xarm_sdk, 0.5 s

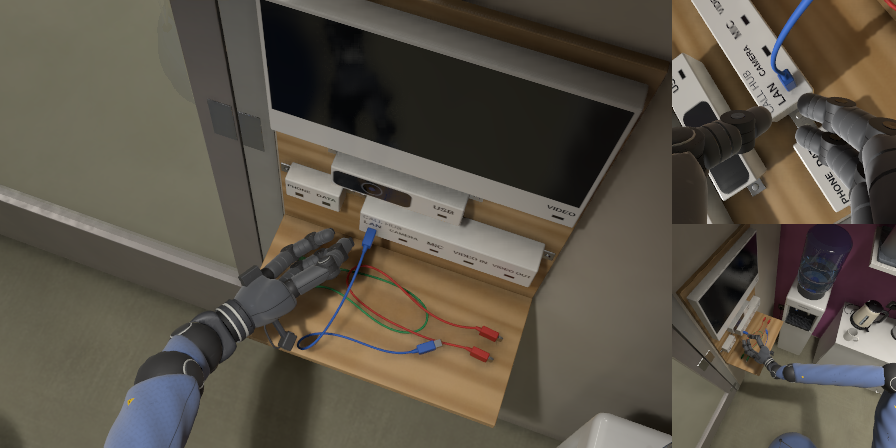R 850 335 188, 79 60 -12, -44 44 -78, 21, tips 0 -22 176, 15 20 178, -15 22 179. Base. Camera 804 -199 1398, 4 43 -90, 100 -8 1
arm.set_servo_cartesian([849.9, 334.7, 187.6, -98.6, 37.6, -58.4])
arm.set_gripper_position(115)
arm.move_thumb(0.0, -22.0, 176.1)
arm.move_index(15.2, 20.5, 178.1)
arm.move_middle(-15.2, 21.7, 178.5)
base.move(0.0, 0.0, 0.0)

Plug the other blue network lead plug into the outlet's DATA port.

arm.set_servo_cartesian([886.3, 250.6, 226.5, -121.6, 68.7, -95.4])
arm.set_gripper_position(114)
arm.move_thumb(0.0, -21.3, 176.1)
arm.move_index(15.2, 20.3, 178.2)
arm.move_middle(-15.2, 20.7, 178.6)
